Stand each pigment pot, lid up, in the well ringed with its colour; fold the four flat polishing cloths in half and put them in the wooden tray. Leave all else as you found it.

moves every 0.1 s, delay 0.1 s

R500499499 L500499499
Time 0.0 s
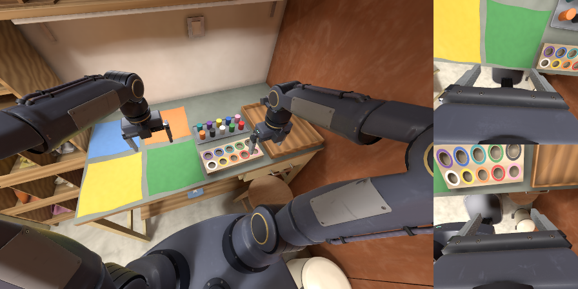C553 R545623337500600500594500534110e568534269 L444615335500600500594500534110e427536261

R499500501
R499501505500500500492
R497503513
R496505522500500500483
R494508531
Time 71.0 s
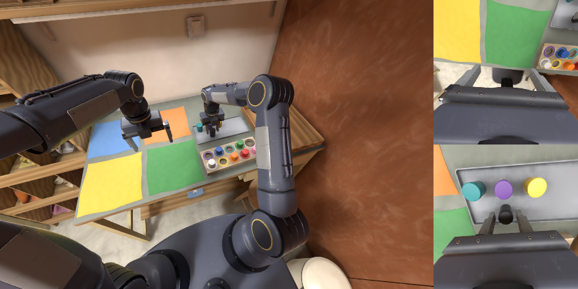C553 R495661391500600499594500533046e534563335 L444614335500600500594500534110e427535261

hold
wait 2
R500499499500500500496
hold
hold
R500499499501500500496
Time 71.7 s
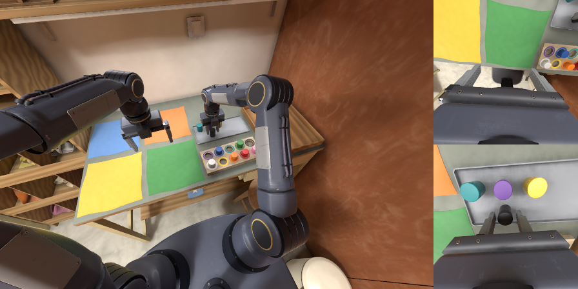C553 R495661391500600499594500533042e534563336 L444614335500600500594500534110e427535261

hold
R500499499500500500496
hold
R500500499500500500496
hold
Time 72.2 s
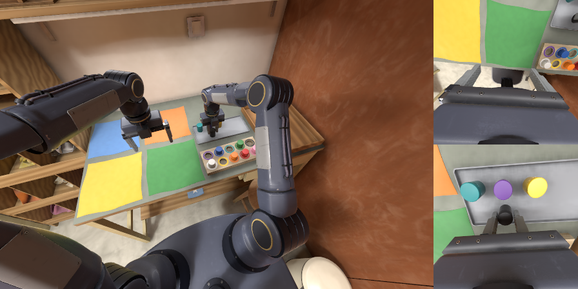C553 R495661391500600500594500533034e534563335 L444614335500600500594500534110e427535261

R500499499500500500496
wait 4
R500497499
R500493499
R500485499
R500478499
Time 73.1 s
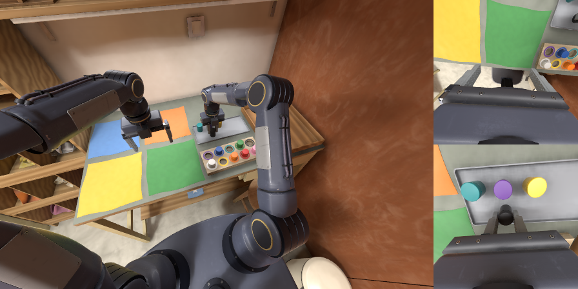C553 R495659391500600500594500533031e534562335 L444614335500600500594500534110e427535261

R500471499
R501466498
R506462497
R514465494
R526475490
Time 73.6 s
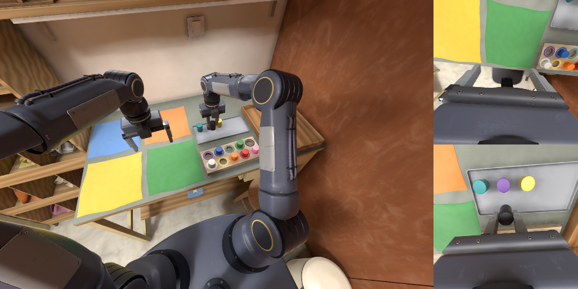C553 R497643391500600500594500533031e538555329 L444614335500600500594500534110e428535261

R536488486
R542495484
R543498484
R542499483
R543499483
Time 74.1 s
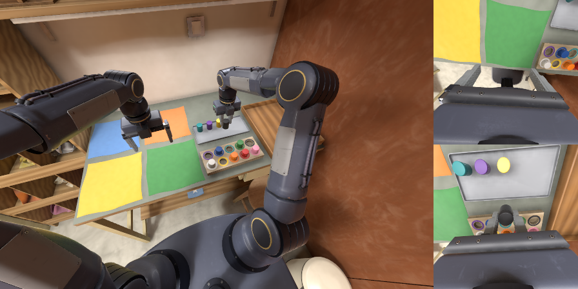C553 R516639384500600500594500533031e550547319 L444614335500600500594500534110e427536261

R542499484
R543500484
R540504484
R535509486
R525517490
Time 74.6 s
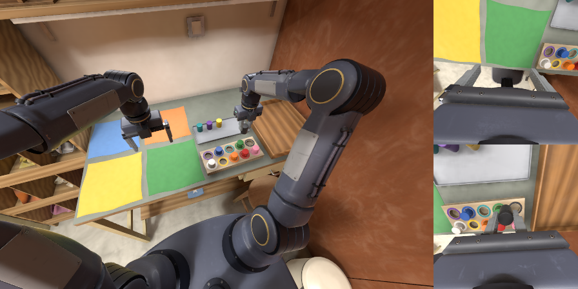C553 R537640376500600500594500533031e559543310 L444614335500600500594500534110e427536261

R514522494
R506524497
R502522498
R499515499
R499509499
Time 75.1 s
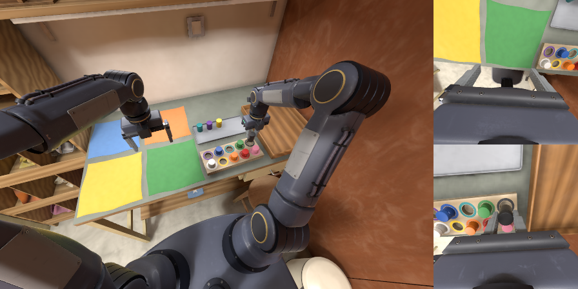C553 R542650374500600499594500533031e560545313 L444614335500600500594500534110e427536261

hold
hold
hold
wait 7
R500501499
R500503499e503503503
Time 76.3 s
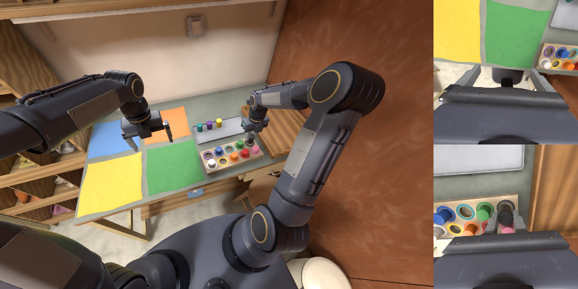C553 R542653374500600500594500533031e560546314 L444614335500600500594500534110e427536261

R500506499
R500508499
R500510499
R500510499
R500508499
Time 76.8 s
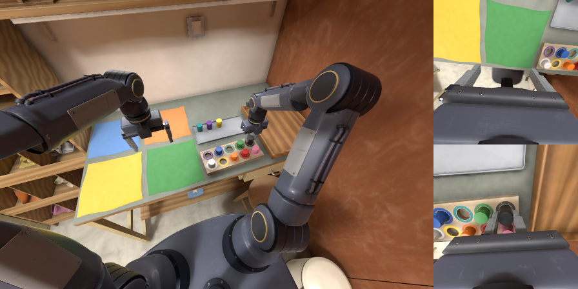C553 R542656374500600500594500533031e561548316 L444614335500600500594500534110e427536261

R500505499
R499502499
hold
hold
R500500499500500500515
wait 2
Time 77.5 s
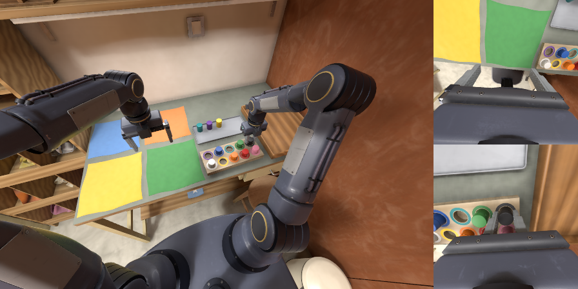C553 R542659374500600500594500533031e560549318 L444614335500600500594500534110e427536261

hold
hold
hold
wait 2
R499496499
R499491499
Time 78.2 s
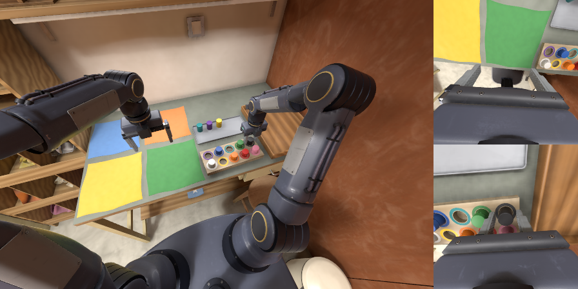C553 R542659374500600499594500533046e560549318 L444614335500600500594500534110e427536261

R499483499
R499477500
R496471502
R491467507
R481476516
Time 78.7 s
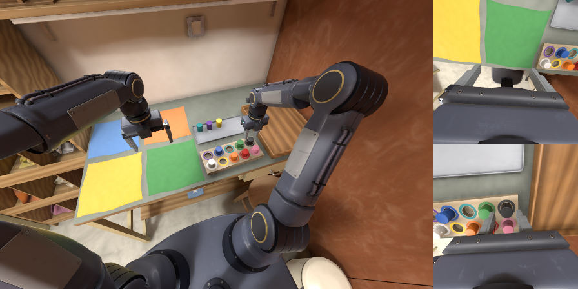C553 R541649375500600500594500533046e561546314 L444614335500600500594500534110e427536261

R471487525
R465496530
R464498531
R464499531
R464499532
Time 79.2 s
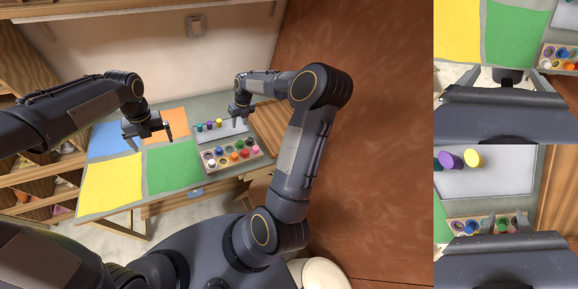C553 R526644389500600499594500533046e553550322 L444614335500600500594500534110e427536261

R464500532
R465500531
R467503528
R471507525
R479514517
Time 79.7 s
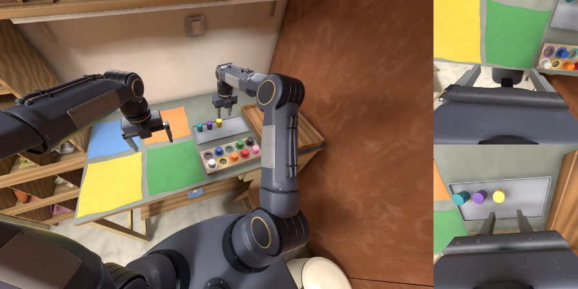C553 R508645405500600499594500533046e540562335 L444614335500600500594500534110e427535261

R488519510
R497516503
R500511500
hold
hold
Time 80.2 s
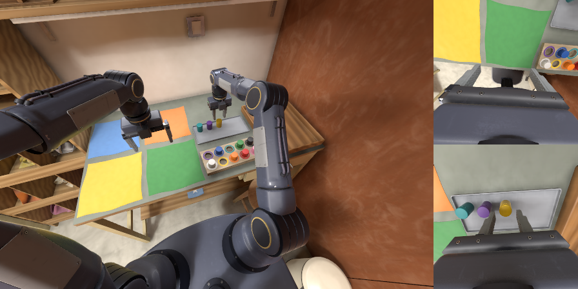C553 R504652409500600499594500533046e535570340 L444614335500600500594500534110e427535261

hold
R500499499
hold
R500502499
R500505499
R500510499
R500512499
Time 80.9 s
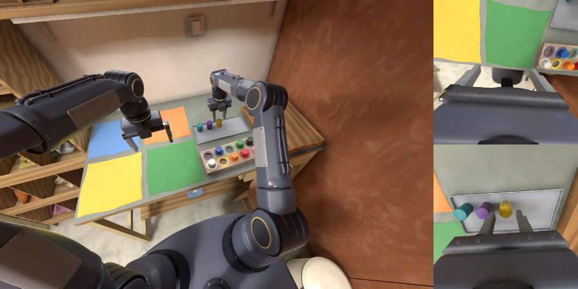C553 R504654409500600499594500533046e535571341 L444614335500600500594500534110e427535261

R500514499
R500514499
R500511499
R500507499
hold
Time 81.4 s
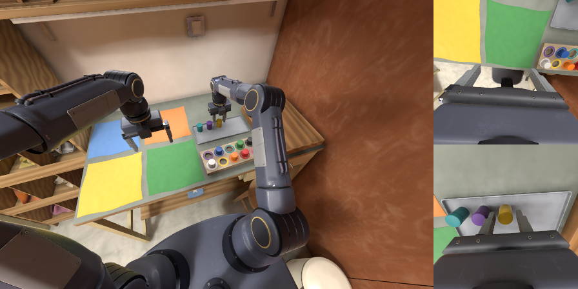C553 R504661409500600499594500533046e534574342 L444614335500600500594500534110e427535261

hold
R500499499
hold
R500499499500500500496
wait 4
R500499499501500500496
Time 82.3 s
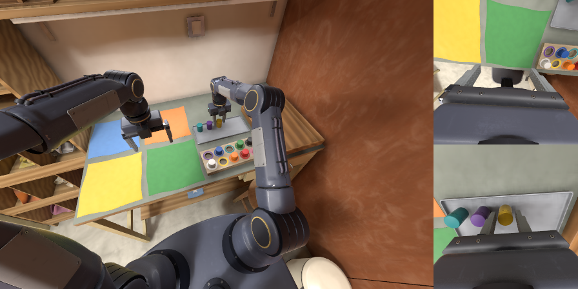C553 R504661409500600499594500533042e534574342 L444614335500600500594500534110e427535261

hold
R500499499500500500496
hold
R500499499500500500496
hold
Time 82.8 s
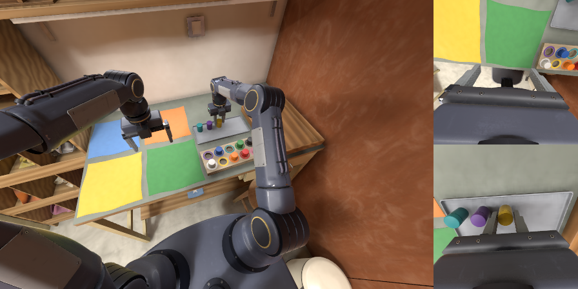C553 R504661409500600500594500533031e534574342 L444614335500600500594500534110e427535261

R500499499500500500496
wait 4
R500496498
R500492498
R500484499
R500477500
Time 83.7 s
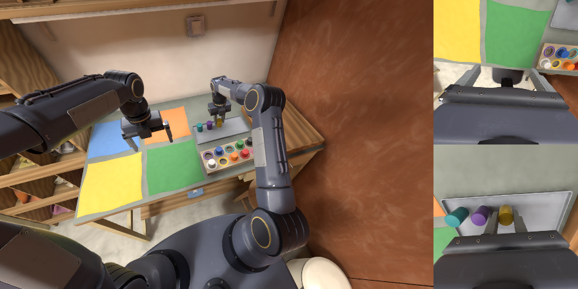C553 R504660409500600499594500533031e534573342 L444614335500600500594500534110e427535261

R500469499
R500465497
R501463491
R501465482
R501475469
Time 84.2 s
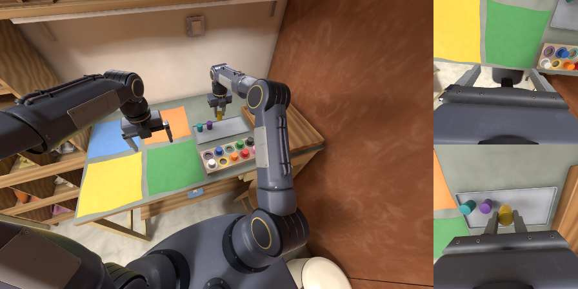C553 R504643407500600500594500533031e536564336 L444614335500600500594500534110e427535261

R502487459e518470476
R503496453
R504498452
R503499452
R503499452
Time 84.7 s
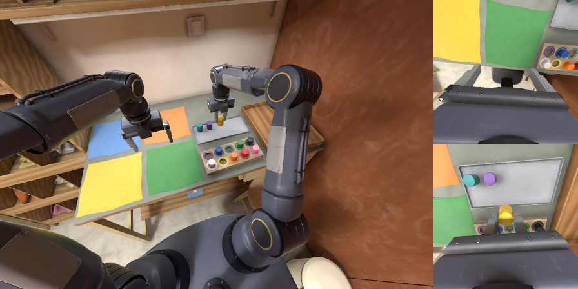C553 R505639386500600500594500533031e544549322 L444614335500600500594500534110e427536261

R503500452
R503499453
R503499453
R503499454
R502503456
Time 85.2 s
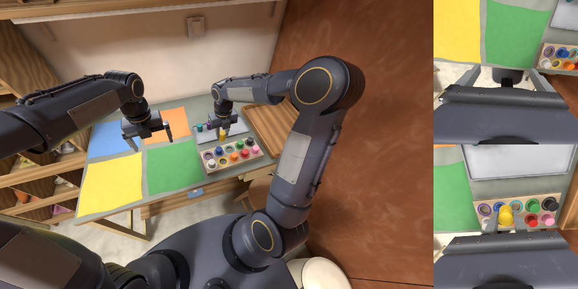C553 R507639362500600500594500533031e551540308 L444614335500600500594500534110e427536261

R502508460
R502516471
R501523482
R500525492
R500523497
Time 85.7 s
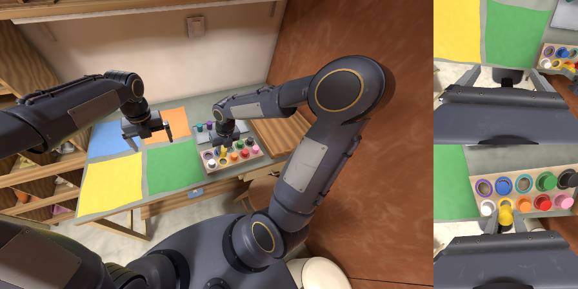C553 R507645347500600500594500533031e552538304 L444614335500600500594500534110e427536261

R500515499
R500509499
R500504499
hold
hold
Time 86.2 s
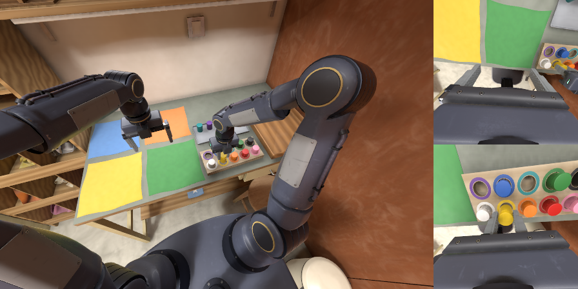C553 R507653346500600500594500533031e549540308 L444614335500600500594500534110e427536261

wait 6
R501501499
R502503499
R501507499
R500509499
R500510499
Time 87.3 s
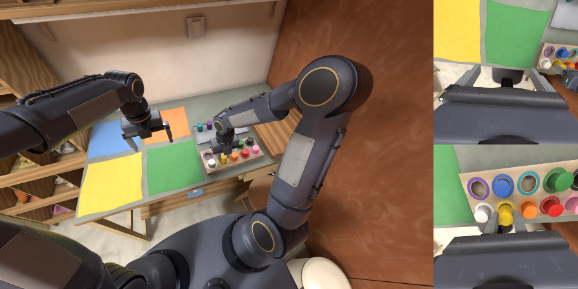C553 R508656346500600499594500533031e549541310 L444614335500600500594500534110e427536261

R500509499
R500508499
R500506499
hold
hold
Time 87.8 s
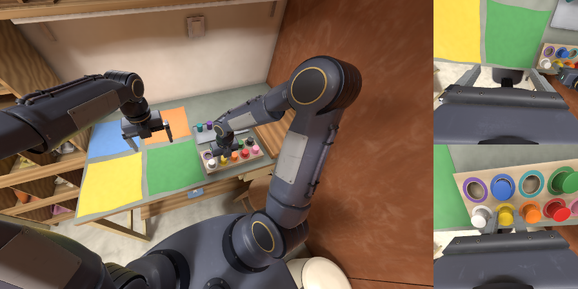C553 R508659346500600499594500533031e547542312 L444615335500600500594500534110e427536261

R500500499
hold
R500500499500500500515
hold
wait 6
R500496499
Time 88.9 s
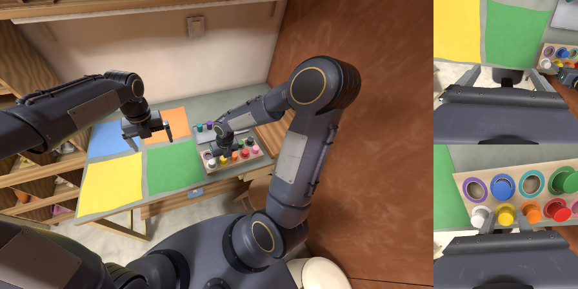C553 R508660346500600499594500533046e547542312 L444614335500600500594500534110e427536261

R500491499
R500484500
R500477500
R497470504
R494467509
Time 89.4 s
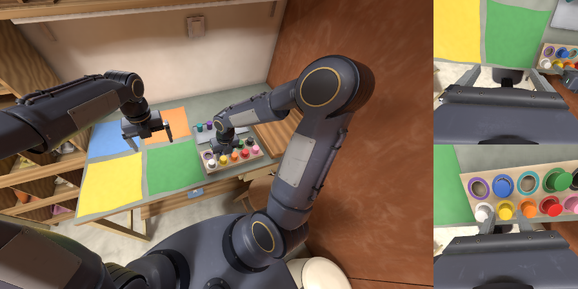C553 R507650347500600500594500533046e550540307 L444614335500600500594500534110e427536261

R488476521
R481487532
R476496540
R476499541
R476500541
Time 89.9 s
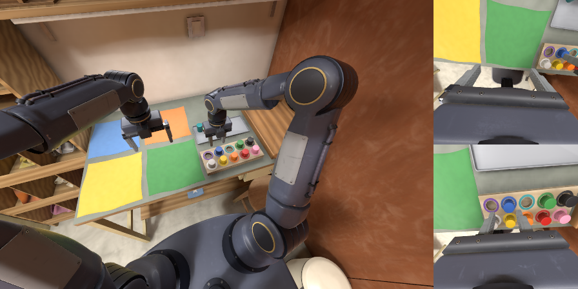C553 R499644361500600499594500533046e546542312 L444615335500600500594500534110e427536261

R476499541
R477499540
R476499542
R476500542
R476500540
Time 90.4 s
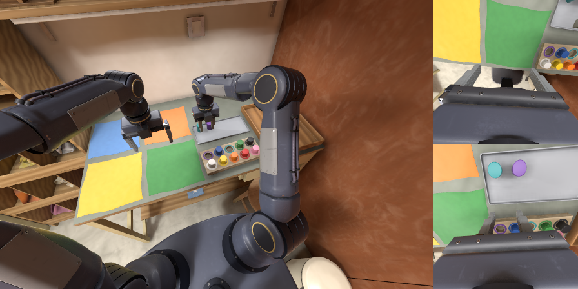C553 R486644385500600499594500533046e531556329 L444614335500600500594500534110e427536261

R478503537
R481507533
R488514523
R493519513
R498516505
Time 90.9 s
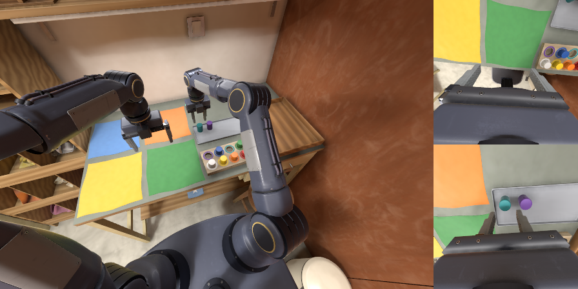C553 R478649400500600499594500533046e521570338 L444615335500600500594500534110e428535261

R499510501
R500504499
hold
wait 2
R500501499
R500505499
